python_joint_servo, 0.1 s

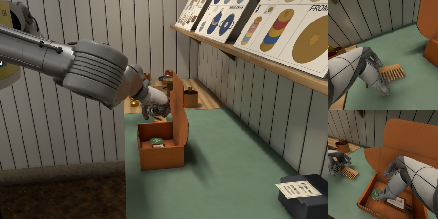R joints 71 34 -97 111 16 -53 125, 586 93 922, -3 44 -90, 99 10 2, 32, tips 13 16 134, 16 81 135, 7 47 80, -11 43 71. L joints 11 44 -24 106 34 -55 46, 617 323 829, 3 -33 -94, -100 -10 0, 29, tips 14 -19 123, 17 -80 124, 7 -47 75, -11 -44 66. Torso joints 780. Base. Camera 532 -886 1304, 8 94 -35, 100 -9 -1
right.servo_j([1.244, 0.599, -1.697, 1.929, 0.287, -0.933, 2.183])
right.gripper.move(0.032)
right.move_thumb(0.013, 0.016, 0.134)
right.move_index(0.016, 0.081, 0.135)
right.move_middle(0.007, 0.047, 0.080)
right.move_ring(-0.011, 0.043, 0.071)
left.servo_j([0.196, 0.769, -0.411, 1.855, 0.599, -0.966, 0.809])
left.gripper.move(0.029)
left.move_thumb(0.014, -0.019, 0.123)
left.move_index(0.017, -0.080, 0.124)
left.move_middle(0.007, -0.047, 0.075)
left.move_ring(-0.011, -0.044, 0.066)
torso.move(0.780)
base.move(0.000, 0.000, 0.000)

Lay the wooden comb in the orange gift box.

right.servo_j([1.265, 0.687, -1.668, 2.038, 0.231, -0.939, 2.192])
right.gripper.move(0.021)
right.move_thumb(0.014, 0.024, 0.134)
right.move_index(0.016, 0.074, 0.135)
left.servo_j([0.183, 0.726, -0.408, 1.982, 0.464, -1.099, 0.943])
left.gripper.move(0.014)
left.move_thumb(0.015, -0.027, 0.122)
left.move_index(0.018, -0.071, 0.122)
left.move_middle(0.007, -0.047, 0.072)
left.move_ring(-0.011, -0.045, 0.064)
